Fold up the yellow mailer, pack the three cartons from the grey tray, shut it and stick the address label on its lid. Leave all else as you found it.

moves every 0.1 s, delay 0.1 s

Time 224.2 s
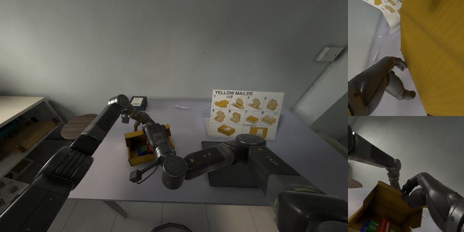C541 R476599333459563565479423561000t516541623i524553624m506554624r490543556l478541551e575596312 L461633367491600497407491463073t515497624i524409625m506410626r490460566l479461559e429587287 E485536

R500506498518500506500
R500506498519500507500e503511493
R499506498520499507500
R499506498520499507500t498528485i496484492
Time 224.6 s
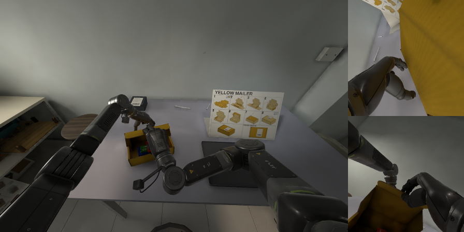C541 R476600333454544578486410542000t516542622i524553624m506554624r490543556l478541551e577600310 L461632367491600497407491463073t515497624i524409626m506410626r490460566l479461559e429587287 E485536

R499506499520499506500
R499507499519500506500
R499511498517500506500
R499516498515500505500e493508496
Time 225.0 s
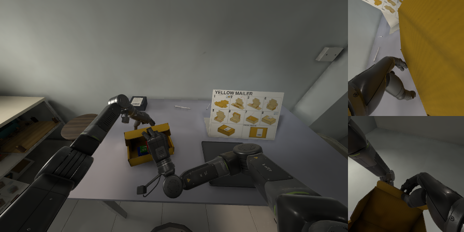C541 R475602333452519585494402519000t517542623i528553624m506554624r490543556l478541551e576604307 L461632367491600497407491463073t515497624i524409626m506410626r490460566l479461559e429587287 E485536

R499518499512499503500i492484491e492507497
R498518501509499502500e492506498 Li500499499
R498516504
R498513507500500500500t501527486i500483493 L500499499
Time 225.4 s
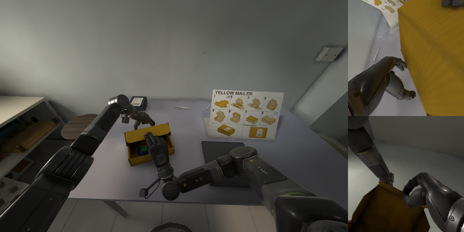C541 R475607332450504587499400504000t513542622i519554624m506555624r490543556l478541551e574607306 L461632367491600497407491463073t515497624i523409625m506410626r490460566l479461559e430587287 E485536

R498512509
R498511509 Li502501500
R498509506
R499507505t502530484i491484492m498486494 Li503502501
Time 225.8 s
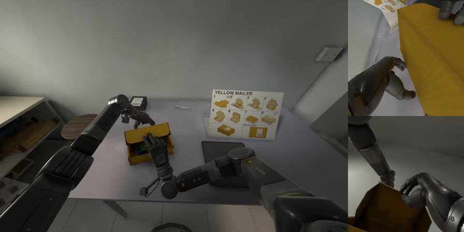C541 R474610335450503587500400503000t514540623i528553624m507557624r490543556l478541551e572608306 L461633367491600497408491463073t515497624i522408625m506410626r490460566l479461559e429587288 E485536

R499506504
hold
Rt503530484i490483491m499485493 Li504502500
R499506504497501497500t501516494i493491496m500492497
R498508503496501496500t499500500i501500500m500499500
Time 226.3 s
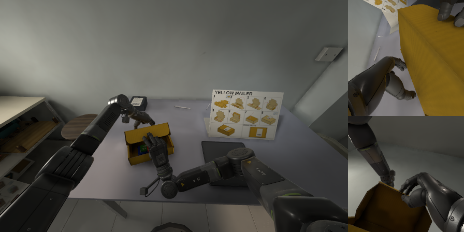C541 R474610335450502587501400503000t514540623i528553624m507557624r490543556l478541551e572609305 L461632368491600497408491463073t515497624i522409625m506410626r490460566l479461559e429587288 E485536

R497508501t499499500i502500500m499500500
R498507500495501497500t500499500i502501500m499501500 Li504502501
R498506499494501498500t500502499i500499499m499499499
R498506500492500497500t500501499i500500499m499498499
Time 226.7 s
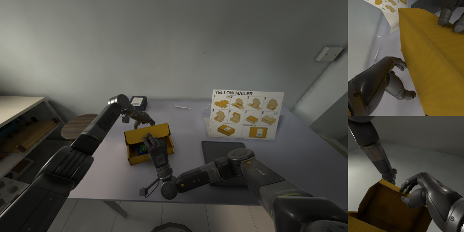C541 R474612334451506587498400506007t514536624i530555625m507561625r490543556l478541551e572609304 L461632367491600497408491463073t515497624i524409625m506410626r490460566l479461559e430586287 E485536

R498507501491500497500t501494499i500507499m499503499r500498502l500499502
R499508501490500496500t501487499i498515500m499510499r500498506l500498505
R499507502489500496500t502483500i497518501m499513499r500500505l500499504 Li502502500
R499504504487500495500t501489501i496511501m499511499r500500503e504494503
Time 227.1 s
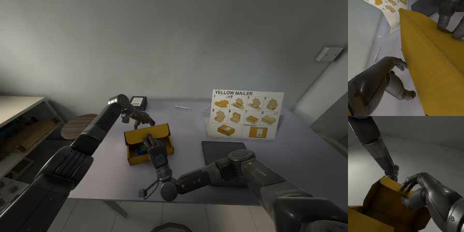C541 R474615334452516586495401515020t514531623i529562624m507569625r490541558l478540553e573610304 L461632367491600497408491463073t515497624i525409626m506410626r490460566l479461559e429587287 E485536

R499502505487500496500t500496501i497504501r500500502l501500502 L500497498
R498502506490500497500i497500500r500500502 L499492499i501501499
R498505505492500497500i498499500m499497500r500500502l500500502 L499487497
R498505505494500498500t500501500i498499500m499494501r500500502l500500502 L501483492
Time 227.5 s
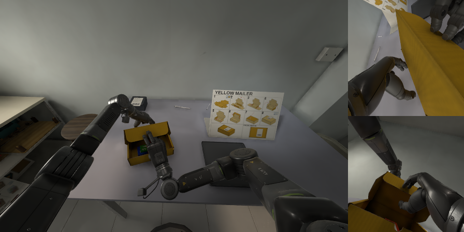C541 R473617336453530583490405529043t515520624i525573625m506583624r490541562l479540556e574608305 L461632367491600497408491463072t515497624i525410626m506410626r490460566l479461559e430586287 E485536

R499505504493500498500m499492501r500500502 L503480486
R500504503491500497500m500491501r500500502 L506475480i501500500
R501505498489500496500m500491500l500500501 L508473475i501499501
R504508489488500496500m500494500r500499501 L509476471
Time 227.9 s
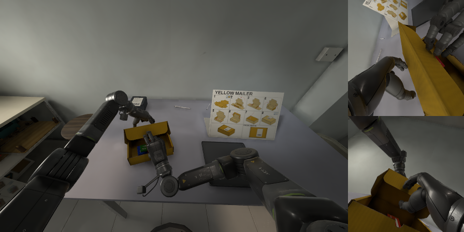C541 R473619337454539580487408537039t515521624i523572625m506578625r490541565l478540558e575608305 L462625364491600498408491463072t515497624i524411625m506410626r490460566l479461559e425587285 E485536

R505511483486500496500m500496500r500499501e505501498 L508484472
R506511483485500495500e504500499 L507493478
R505509487486500495500m500501501 L505499486
R503507491490500496500 L503503492
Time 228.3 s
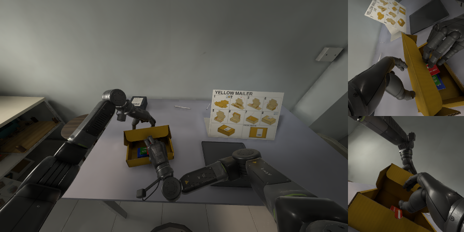C541 R475623332456554572482416552035t515521624i523572625m506570624r490540566l478539559e576608304 L465618355491600498407491463073t514497624i523409626m506410626r490460566l479461559e420592282 E485536

R502505494492500497500m500503501 L501504495i502501500
R502504495493500498500m500503501 L501504496t502500501
R502502496494500498500m500504501 L501504496
R501501498m500504501 Lt502500500
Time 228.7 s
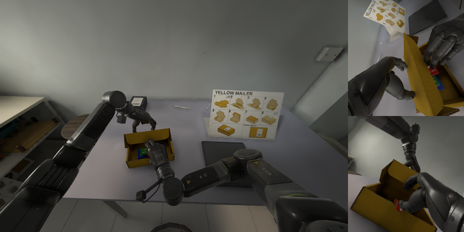C541 R476626329459564565478424561036t515521624i523572625m506572625r490540566l478540559e577608304 L466619353492600497407491463073t514497624i523409626m506410626r490460566l479461559e419593281 E485536

Rm500504500 Li501500500
Rm500505500 Lt501494500i500503500m500503499r500500499
Lt501487500i500507500m500506499r500500497l500500498
Rm500505501 Lt501490500i500505500m500504499
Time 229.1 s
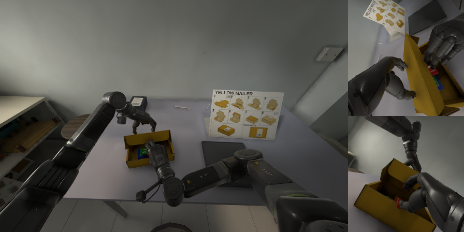C541 R476627328460566563477426563036t515521624i523572625m506573625r490540566l478540559e577608304 L466619352492600497407492463072t515497624i523409625m506410625r490460566l479461559e419593280 E485536

R500497500m500505501 L500503498t501496500i500503500m500501500r500500497l501500497
R500497499m500505501 L500505497t501502500m500498500r500500497
R500496497499501500500 L500506496t501504500i501501500l501499498
R501496495498501500500 L500508495t501505500i501500500m500497500r500499498
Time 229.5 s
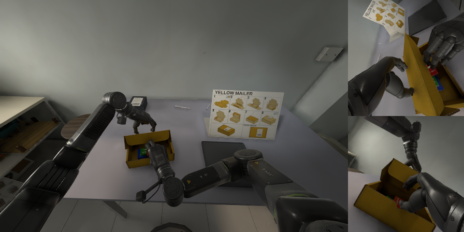C541 R476627328460566563477426563037t515521624i523572625m506575625r490540566l478540559e577608304 L466619352492600497407492463061t514488624i522411625m506414625r490460562l479461556e419594280 E485536

R501496493498500500500m500504500 L500508494t501505500r500499500l500499500
R501496493498500500500 L500508493t501504500i502499500l500500501
R501496493 L500508493t502504500r500500502
R501496493 L500508493m500499501l500501502
